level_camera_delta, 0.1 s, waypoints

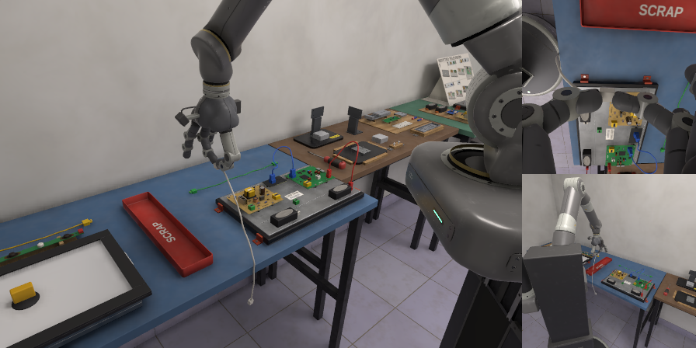R -100 395 806, -3 100 5, -63 -6 77, 10, tips 0 -20 159, 30 94 176, 0 14 160, -30 97 176. Base. Camera 1447, 1 46 89, 100 -3 0

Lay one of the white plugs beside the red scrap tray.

R485523518503500503490t500507495i500500500m500491496r500500500
